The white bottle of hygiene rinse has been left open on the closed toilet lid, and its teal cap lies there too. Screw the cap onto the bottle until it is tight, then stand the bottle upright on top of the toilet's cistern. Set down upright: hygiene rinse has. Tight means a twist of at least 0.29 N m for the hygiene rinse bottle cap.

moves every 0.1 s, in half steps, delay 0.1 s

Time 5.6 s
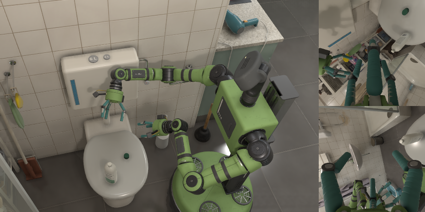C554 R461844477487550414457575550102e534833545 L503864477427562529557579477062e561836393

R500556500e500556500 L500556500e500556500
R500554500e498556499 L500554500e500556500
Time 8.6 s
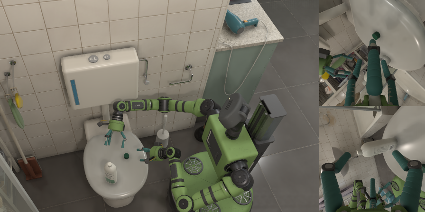C554 R461912477487550414457575550102e534901545 L503932477427562529557579477062e560904393

R500510500
hold
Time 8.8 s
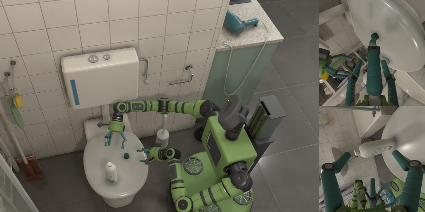C554 R461914477487550414457575550102e533903545 L503934477427562529557579477062e560906393

hold
hold
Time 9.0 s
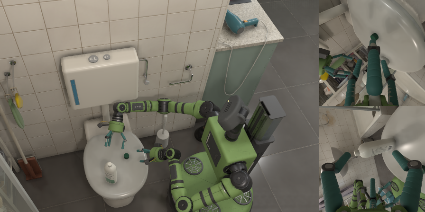C554 R461914477487550414457575550102e533904545 L503934477427562529557579477062e560907393

R498516486 L484516506e497496507
R496532471 L464532514e491494518
R495554451 L437552525e488492534
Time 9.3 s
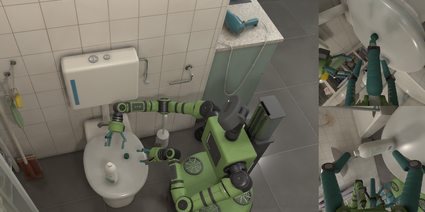C554 R461914476487550414457575550102e533904545 L503935477427562529557579477062e560907393

R492568438 L421566531e485496548
R491574427 L417568533e488500557
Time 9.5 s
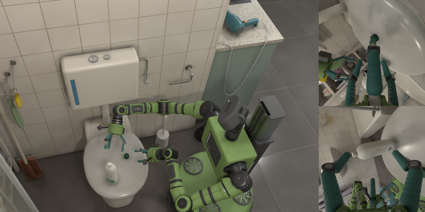C554 R461917474487550414457575550102e533905543 L500937479427562529557579477062e559906395

R490574420 L423566530
R489570412 L437554525
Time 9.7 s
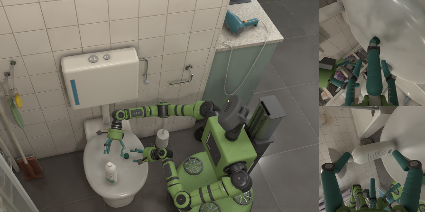C554 R460924467487550414457575550102e533907539 L492944482427562528557579477062e558906400

R486562409 L448544519
R488554414 L459536516
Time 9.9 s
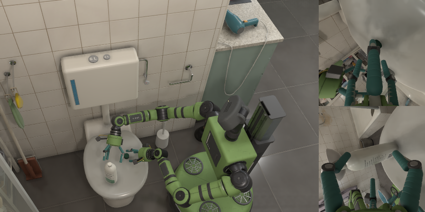C554 R459930461487550414457575550102e532909533 L486949484427562528557579477062e557906405

R489544426 L464530514
R492532447 L472524511
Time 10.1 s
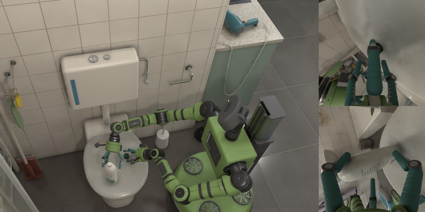C554 R458934453487550414457575550102e530909527 L482952486427562529557579477062e557907408

R494520466 L480518508
R495510482
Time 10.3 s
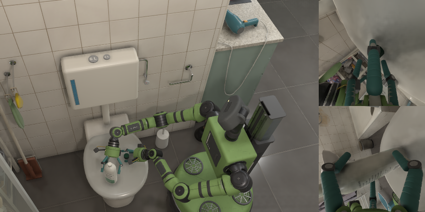C554 R457938448487550414457575550102e530909522 L480954487427562529557579477062e557907411

hold
R499502497
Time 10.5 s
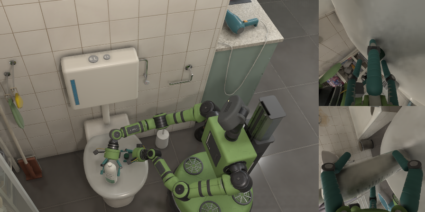C554 R457938446487550414457575550102e529909520 L479955487427562529557579477062e557907413

hold
hold
R500502496
